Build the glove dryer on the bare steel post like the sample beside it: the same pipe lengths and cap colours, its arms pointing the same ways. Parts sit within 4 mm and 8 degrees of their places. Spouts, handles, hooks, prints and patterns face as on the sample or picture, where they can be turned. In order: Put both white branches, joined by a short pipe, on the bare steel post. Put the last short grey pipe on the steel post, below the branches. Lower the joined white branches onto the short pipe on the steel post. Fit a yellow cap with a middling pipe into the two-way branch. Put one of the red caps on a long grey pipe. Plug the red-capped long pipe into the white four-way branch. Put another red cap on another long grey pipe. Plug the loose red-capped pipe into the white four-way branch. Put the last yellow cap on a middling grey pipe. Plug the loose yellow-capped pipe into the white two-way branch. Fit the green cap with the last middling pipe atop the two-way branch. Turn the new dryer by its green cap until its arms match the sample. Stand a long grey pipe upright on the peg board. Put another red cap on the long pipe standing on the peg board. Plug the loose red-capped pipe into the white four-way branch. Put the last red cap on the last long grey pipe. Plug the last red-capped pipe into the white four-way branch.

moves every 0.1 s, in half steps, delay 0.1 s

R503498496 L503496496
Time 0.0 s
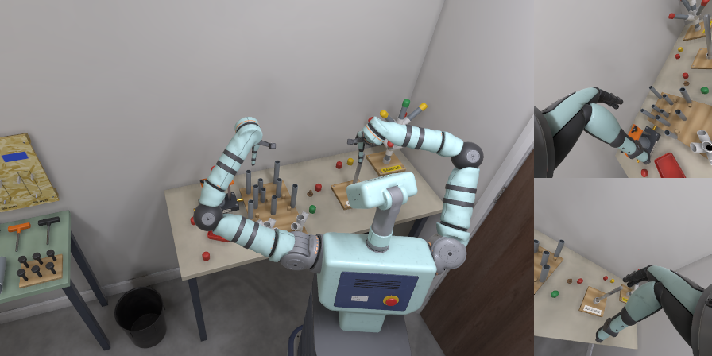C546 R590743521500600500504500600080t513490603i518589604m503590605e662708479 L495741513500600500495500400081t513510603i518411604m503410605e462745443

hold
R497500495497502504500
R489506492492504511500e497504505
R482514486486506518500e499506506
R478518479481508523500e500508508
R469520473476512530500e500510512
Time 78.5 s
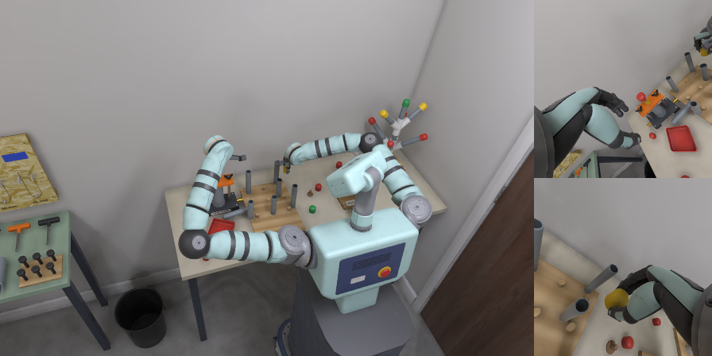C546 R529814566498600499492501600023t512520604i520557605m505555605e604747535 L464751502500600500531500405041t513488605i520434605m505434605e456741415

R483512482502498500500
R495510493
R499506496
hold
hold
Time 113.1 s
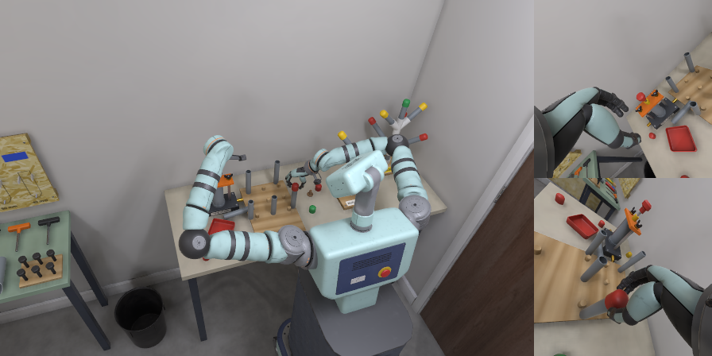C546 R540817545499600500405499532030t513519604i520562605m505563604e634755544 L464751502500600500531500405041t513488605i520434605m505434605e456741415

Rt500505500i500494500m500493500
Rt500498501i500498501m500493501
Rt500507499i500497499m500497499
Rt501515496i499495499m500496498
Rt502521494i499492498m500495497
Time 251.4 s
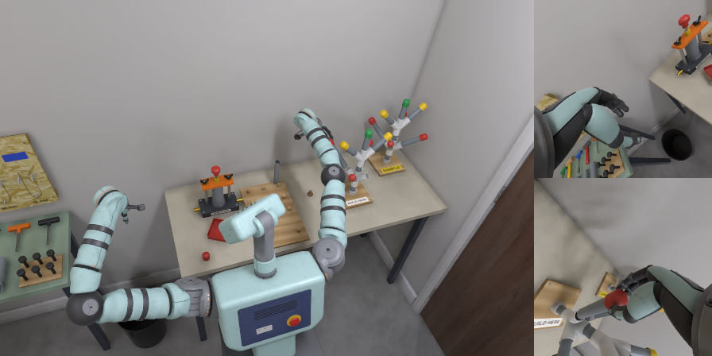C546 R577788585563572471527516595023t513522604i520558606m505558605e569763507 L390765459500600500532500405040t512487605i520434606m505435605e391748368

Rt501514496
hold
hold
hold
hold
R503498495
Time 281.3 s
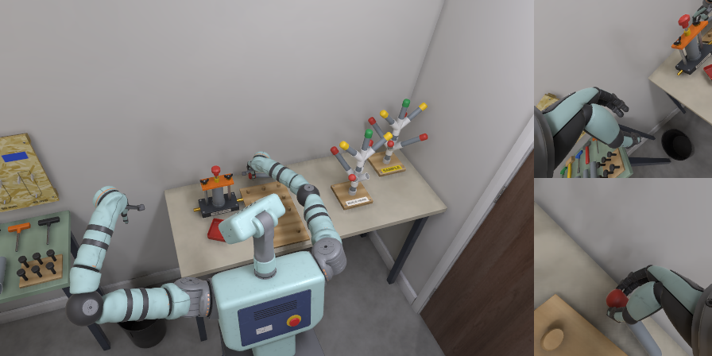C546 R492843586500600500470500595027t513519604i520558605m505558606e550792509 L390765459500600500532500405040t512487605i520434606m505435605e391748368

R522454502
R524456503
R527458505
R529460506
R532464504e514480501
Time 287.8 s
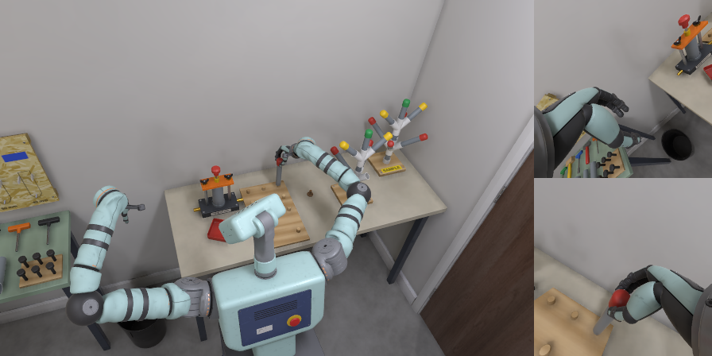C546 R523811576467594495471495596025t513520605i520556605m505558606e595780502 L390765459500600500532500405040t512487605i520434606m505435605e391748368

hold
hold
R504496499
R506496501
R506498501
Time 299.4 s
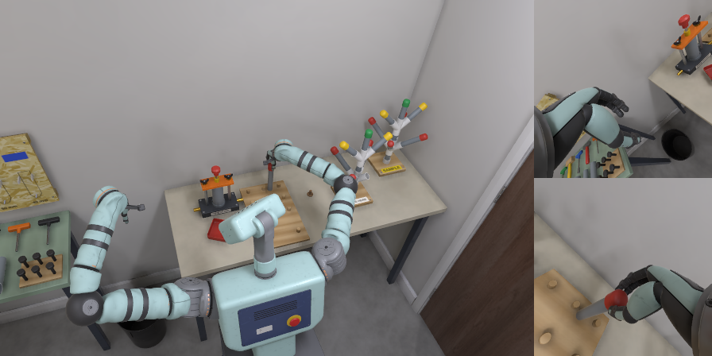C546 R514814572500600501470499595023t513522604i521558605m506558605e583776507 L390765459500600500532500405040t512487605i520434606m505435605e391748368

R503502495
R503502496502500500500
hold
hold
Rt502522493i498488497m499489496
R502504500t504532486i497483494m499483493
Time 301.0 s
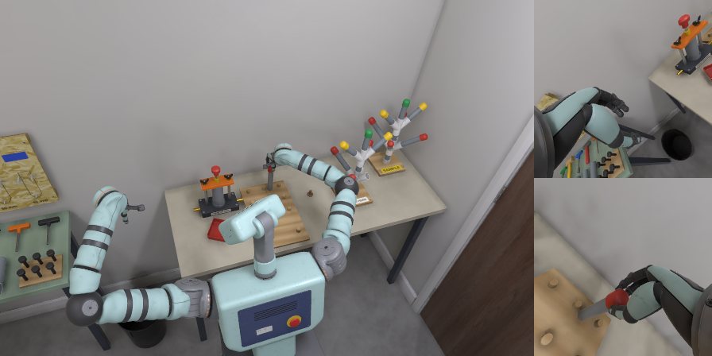C546 R514817571499600503470497595021t513523604i521557605m503557605e584777506 L390765459500600500532500405040t512487605i520434606m505435605e391748368

R502518500m501481491
R502520500i496479492
R504520499
Ri497480493
hold
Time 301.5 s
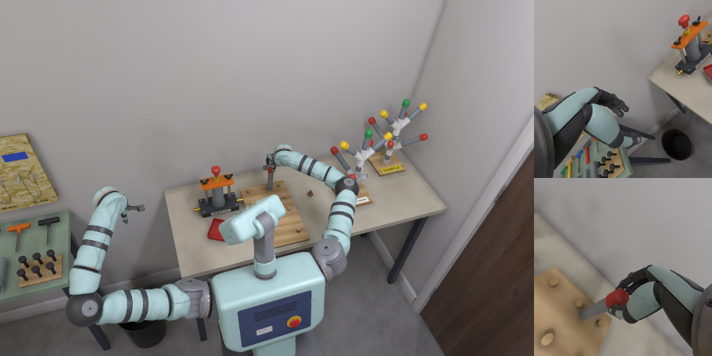C546 R514818571499600504470496595021t513523604i520557605m503556605e584778506 L390765459500600500532500405040t512487605i520434606m505435605e391748368

hold
R502516500
R502512500t503532486i496483495m501484494
R502504500t502528488i496485495m501486494
R502494498t502526490i496486496m501487495
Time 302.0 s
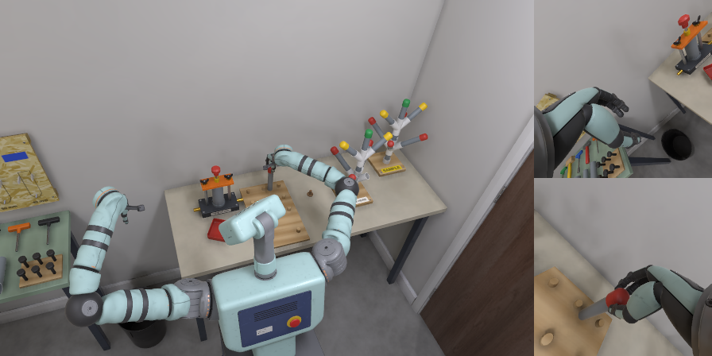C546 R514818571499600504470496595021t514523604i522557605m504556605e584778506 L390765459500600500532500405040t512487605i520434606m505435605e390749369

R502478498t502524491i497487496m501488495
R504456499t501523492i497487497m501488496
R505434493t501522493i497488497m501489496
R515418487t501521493
R528408481i498489497
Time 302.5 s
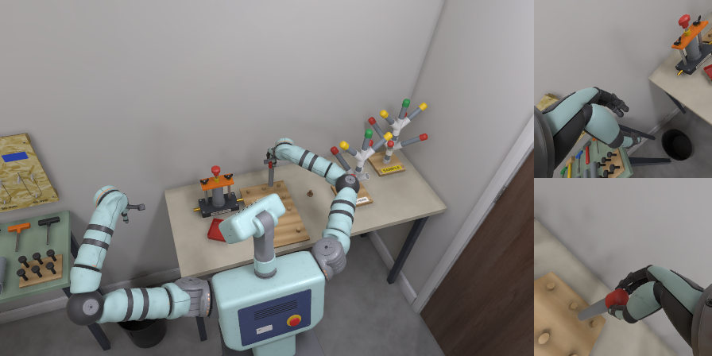C546 R515808571499600503470497595022t513522604i521558605m504557605e584774506 L390765459500600500532500405040t512487605i520434606m505435605e391748368

R539404477m500490496
R551406471t502521493
R558410467
R562414463t502520493
R567416460
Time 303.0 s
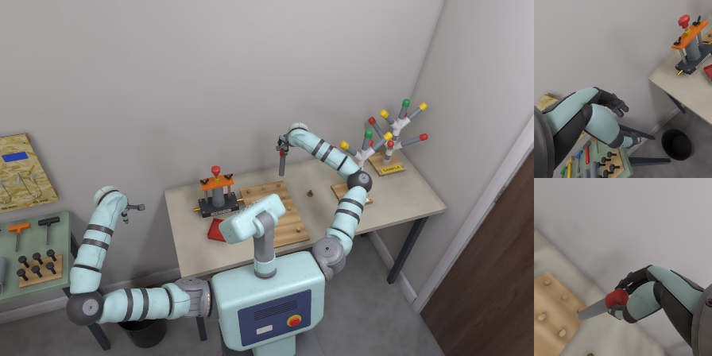C546 R527783564499600504470496595022t513522604i521558605m504557605e592764500 L390765459500600500532500405040t512487605i520434606m505435605e391748368

R569420459
R571424459
R572426457
R572426457498502500500
R574426456500506502500
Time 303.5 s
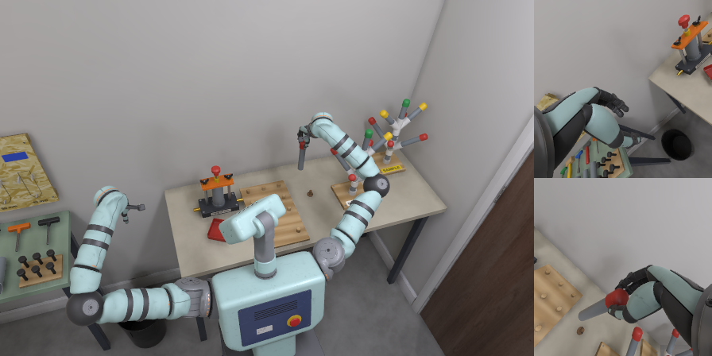C546 R546762552499600504470496595022t514522604i521558605m504557605e604756490 L390765459500600500532500405040t512487605i520434606m505435605e391748368

R576428456503512507500
R580432457506522513500
R584440458505530517500
R592448459504532519500
R597460464504532521500
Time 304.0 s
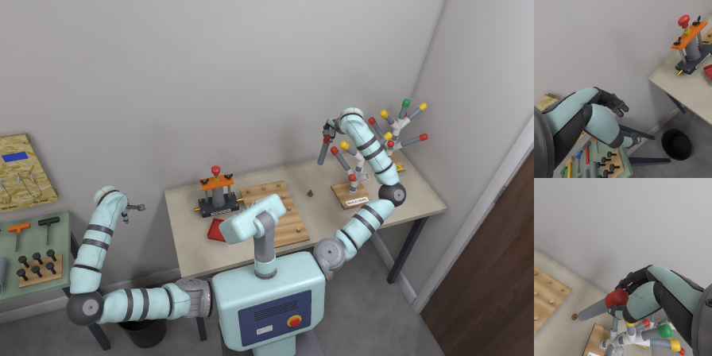C546 R567745541489599508489491599022t514522604i521558605m504557605e615753478 L390765459500600500532500405040t512487605i520434606m505435605e391748368

R603474474504532521500
R606492480502530521500
R606510488500530520500
R605526496500530520500
R601540504498530520500
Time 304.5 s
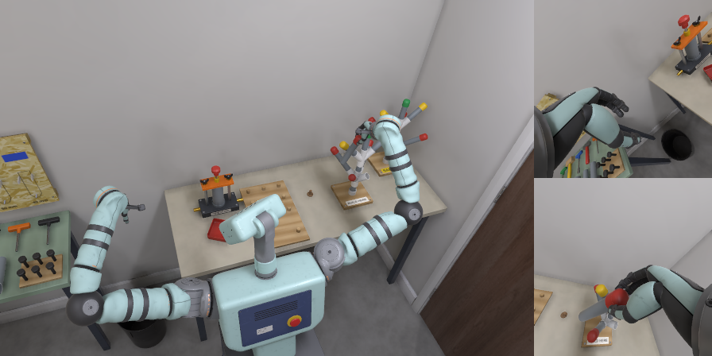C546 R595743536472595516520489597022t514522604i521558605m504557605e626757462 L390765459500600500532500405040t512487605i520434606m505435605e391748368

R596548509498530522500e522520451
R593554514498530522500e518522461
R589558516498530522500e513516466
R589560516495528524500e509514473
R589562516493528523500i498490497
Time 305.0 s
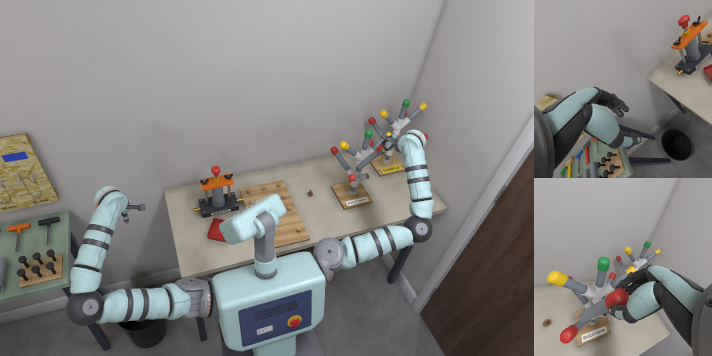C546 R621758540458588523548499588022t514522604i521558605m504557605e632762449 L391765459500600500532500405040t512487605i520434606m505435605e390748369

R584562517493528523500
R580568518493528523500
R575572521491526525500
R563574523491524525500
R542574525492522521500
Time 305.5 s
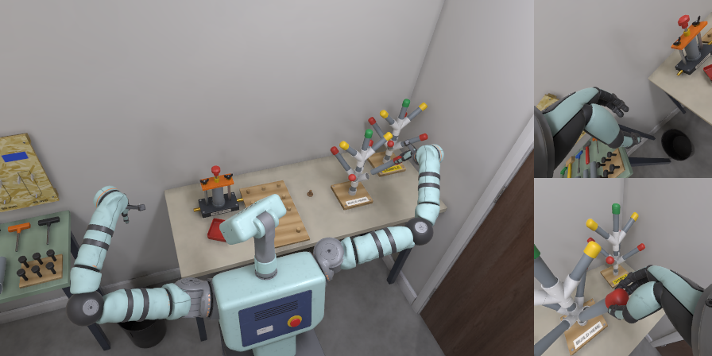C546 R643777546444578529566520573022t514522604i521558605m504557605e632764448 L391765459500600500532500405040t512487605i520434606m505435605e390748369

R520562522493516517500
R501540515494512511500
R488520508497506505500
R489508502500502502500
R494500499
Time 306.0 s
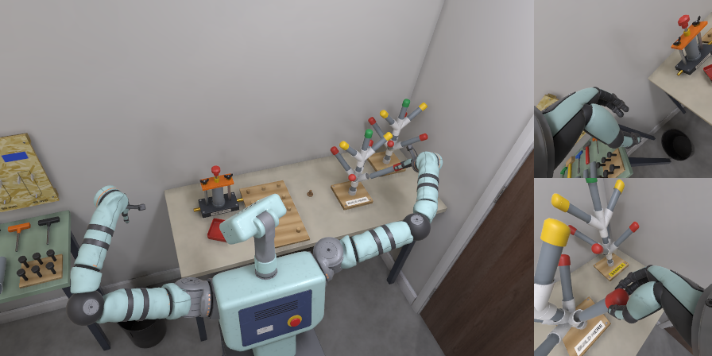C546 R646790551439572532571532563022t514522604i521558605m504557605e632764452 L391765459500600500532500405040t512487605i520434606m505435605e391748369

hold
hold
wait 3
R496494497
hold
hold
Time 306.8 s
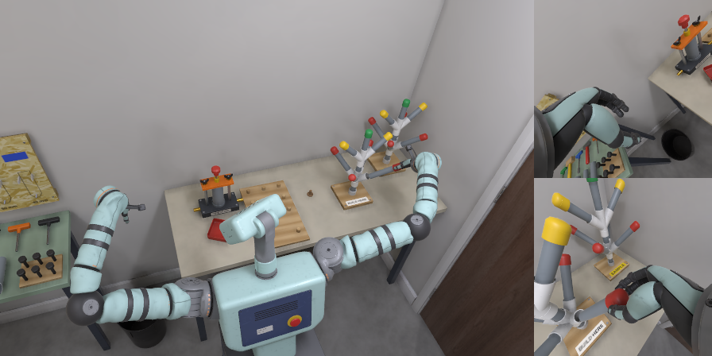C546 R645790551439572532571531563022t514522604i521558605m504557605e632764452 L391765459500600500532500405040t512487605i520434606m505435605e390748369

hold
R496498499502502500500
R492500498504502503500
R492500498504502503500
R492502498
R492504500502500500500t502520494i498491498
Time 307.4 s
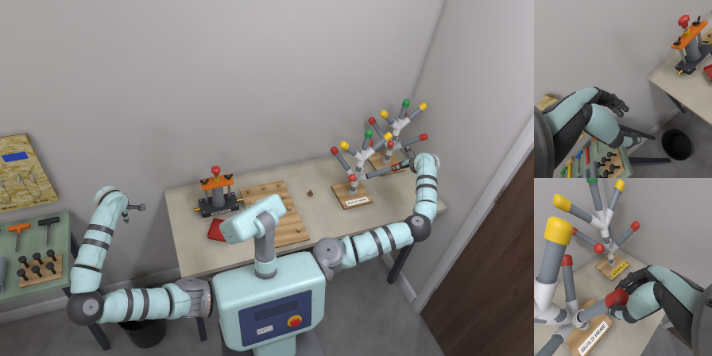C546 R644791551438571534571531563022t514522604i521558605m504557605e632764451 L391765459500600500532500405040t512487605i520434606m505435605e390748369

R492504500
R491506502
R489506502
hold
hold
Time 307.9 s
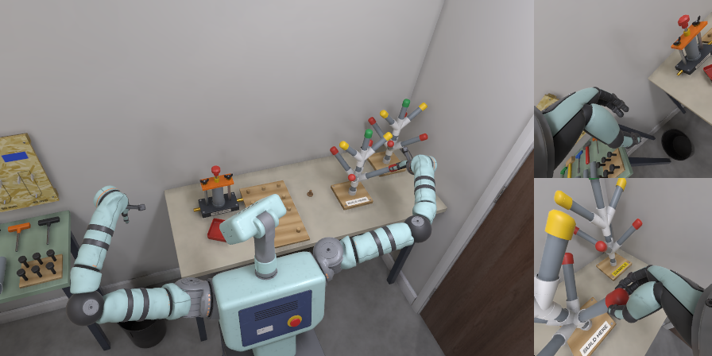C546 R642793552438571535571531563022t514522604i521558606m504557605e632764450 L391765459500600500532500405040t512487605i520434606m505435605e391748369

R496500501
hold
Rt501523492i498488497m500488496
R494502501t503533485i497483495m500483493
R491504502t503534484i497483494m500483492
R491506504t504535483i497482494m500482492
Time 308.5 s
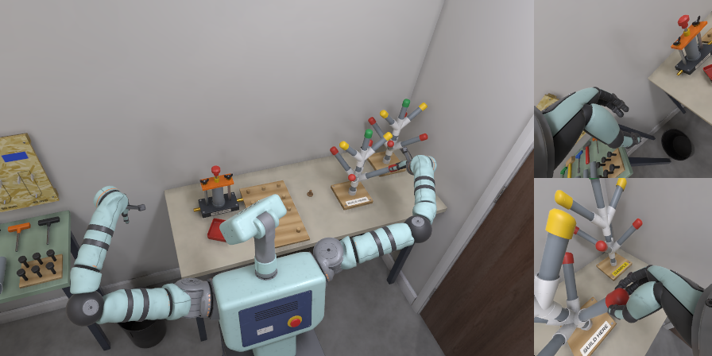C546 R642793552438571535571531563021t514523604i522557605m504556605e632764450 L391765459500600500532500405040t512487605i520434606m505435605e390749369

R489508506m501482492
R487508506
R487510506
R484512507
R484512507
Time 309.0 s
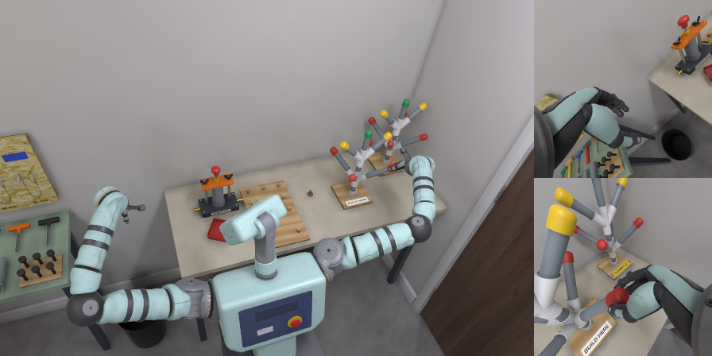C546 R641794552439570535571531563020t515524604i524557605m504556605e632764451 L391765459500600500532500405040t512487605i520434606m505435605e390749369

R487508506t503533484i494484495
hold
hold
Rt503532485
R491504504
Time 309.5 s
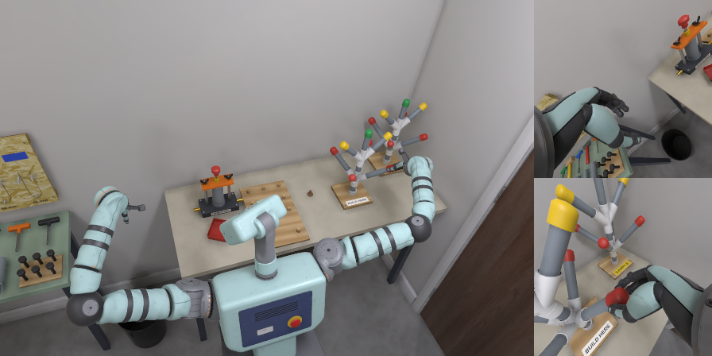C546 R640796553439571535571531563021t515524604i522558606m504556605e632764451 L391765459500600500532500405040t512487605i520434606m505435605e390749369

R489506506t503533485i496482494
R484510507
R482512507
R482512507
R482512507
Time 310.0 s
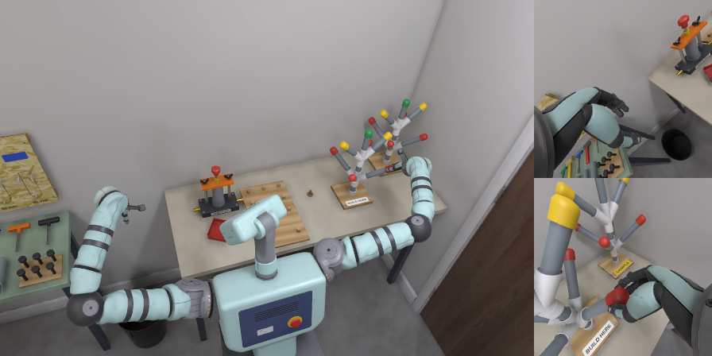C546 R639797553439570536571531563021t515524604i523558605m504556605e632764451 L391765459500600500532500405040t512487605i520434606m505435605e390749369

R484512507i495481494
R484510507498498500500
R484510507
hold
hold
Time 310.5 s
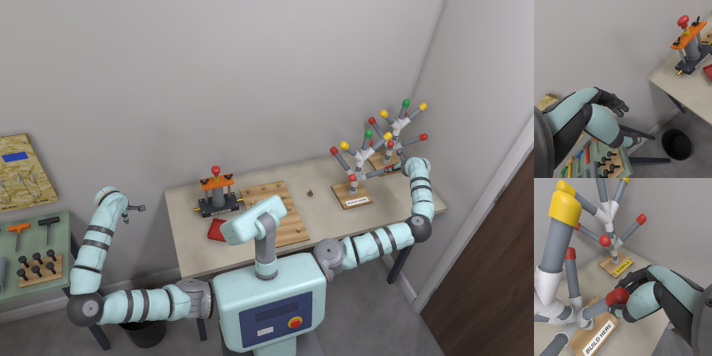C546 R639797553439571536572530563021t515523604i522558606m504556605e632764451 L391765459500600500532500405040t512487605i520434606m505435605e390749369

R491504504t502531486m500484493
R495498503t501528488i496483495m501485494
R495498503t501526490i496484496m501486495e502508502
R496498501t501524491i496485496m501487495
Rt501523492i496486496
Rt501522492m500488495
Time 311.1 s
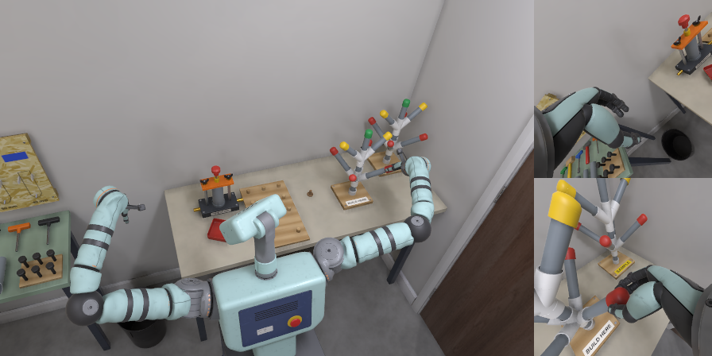C546 R639797554439571535571531563021t514523604i522558606m504557605e632765451 L391765459500600500532500405040t512487605i520434606m505435605e390749369

Ri497487496
R494500499t501522493m501489496
R493500496500504500500t501521493
R491498494
R493498496500502500500
